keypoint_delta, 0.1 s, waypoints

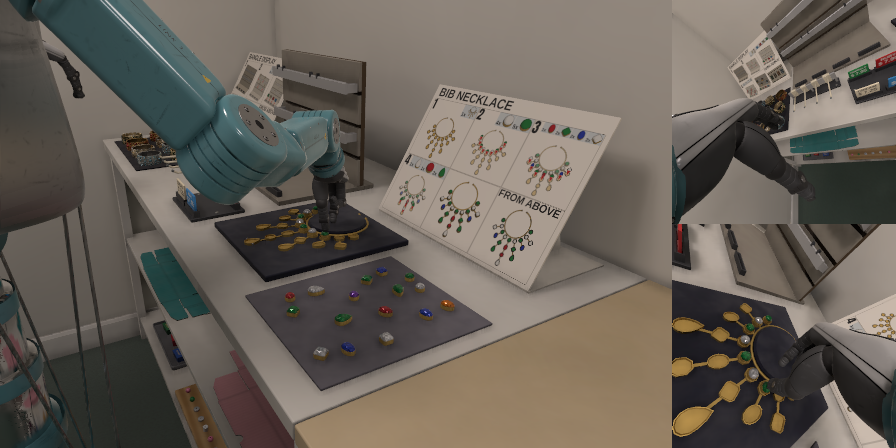R -12 380 923, -1 100 0, 34 1 94, 13, tips 15 27 124, 15 67 125, 7 43 74. L -602 180 1128, 0 100 0, -51 0 -86, 96, tips 15 12 123, 21 -106 124, 4 -106 125. Base. Camera 418, 0 39 92, 100 0 0

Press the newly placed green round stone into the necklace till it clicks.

R520480469501500506499500498t500501499i500500500m500500500 L500500500 B500500500
